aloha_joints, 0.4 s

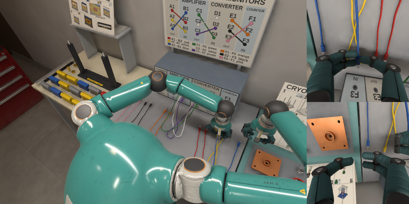R joints 93 104 -64 118 100 -77 -49, 452 -369 107, 12 3 -99, 4 100 4, 18, tips 0 -18 129, 12 17 131, -12 17 131. L joints 130 3 -88 66 96 -79 10, 431 -218 49, 12 1 -99, -17 99 -1, 4, tips 0 12 129, 12 -9 130, -12 -10 131. Torso joints 376. Base. Camera -117 -289 868, 52 43 -74, 55 -83 -10
[2.269, 0.051, -1.543, 1.156, 1.677, -1.377, 0.177, 0.03, 0.000, 0.012, 0.129, 0.012, -0.009, 0.130, -0.012, -0.010, 0.131, 1.622, 1.822, -1.119, 2.067, 1.739, -1.341, -0.853, 0.14, 0.000, -0.018, 0.129, 0.012, 0.017, 0.131, -0.012, 0.017, 0.131, 0.376, 0.000, 0.000, 0.000]

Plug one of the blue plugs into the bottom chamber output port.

[2.278, 0.196, -1.531, 1.424, 1.674, -1.397, 0.372, 0.00, 0.000, -0.001, 0.121, 0.012, 0.001, 0.124, -0.012, 0.002, 0.123, 1.570, 1.720, -1.130, 2.139, 1.629, -1.286, -0.717, 0.14, 0.000, -0.018, 0.129, 0.012, 0.017, 0.131, -0.012, 0.017, 0.130, 0.376, 0.000, 0.000, 0.000]
